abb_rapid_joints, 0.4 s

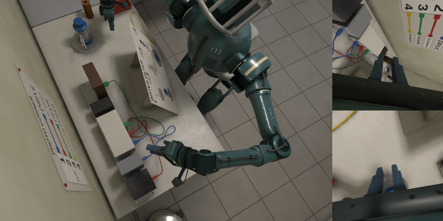R joints 126 109 -113 117 -85 96 45, 301 -461 120, 12 19 -97, 54 81 23, 20. L joints 97 60 -79 90 122 -57 -127, 566 206 303, 43 -72 -55, 21 -52 83, 19. Torso joints 299. Base. Camera 670 318 1134, -27 -22 -94, -77 64 7
T_ROB_R: MoveAbsJ [125.8,108.9,-113.3,116.5,-85.2,95.9,44.8], vmax, fine, tool0;
T_ROB_R: g_MoveTo 19.7;
T_ROB_L: MoveAbsJ [97.2,59.5,-79.4,89.8,121.5,-57.1,-127.1], vmax, fine, tool0;
T_ROB_L: g_MoveTo 18.7;
Set_torso [299.0];
Set_base [0.0,0.0,0.0];

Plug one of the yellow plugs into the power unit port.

T_ROB_R: MoveAbsJ [125.8,109.0,-113.3,116.5,-85.3,95.9,44.6], vmax, fine, tool0;
T_ROB_L: MoveAbsJ [97.2,59.5,-79.4,89.9,121.4,-57.0,-126.9], vmax, fine, tool0;
Set_base [8.9,52.0,-2.5];
